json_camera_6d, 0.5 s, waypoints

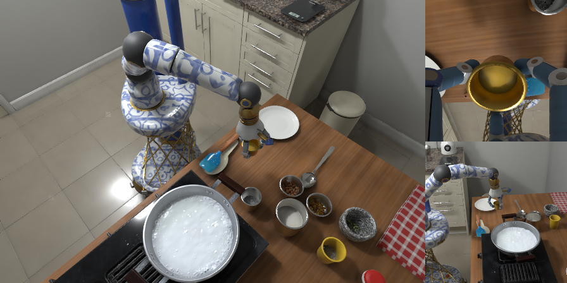R 137 20 935, 15 60 78, -98 18 5, 48, tips 0 -31 146, 29 17 146, -28 17 146. Camera 965, -2 -58 -82
{"arm": {"position": [0.137, 0.020, 0.935], "rotation": [0.111, 0.776, -0.621, -0.982, 0.181, 0.050], "gripper": 0.048, "thumb": [0.000, -0.031, 0.146], "index": [0.029, 0.017, 0.146], "middle": [-0.028, 0.017, 0.146]}}

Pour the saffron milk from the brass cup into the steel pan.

{"arm": {"position": [0.137, 0.020, 0.935], "rotation": [0.111, 0.776, -0.621, -0.982, 0.181, 0.050], "gripper": 0.033, "thumb": [0.000, -0.018, 0.142], "index": [0.014, 0.007, 0.141], "middle": [-0.011, 0.007, 0.140]}}
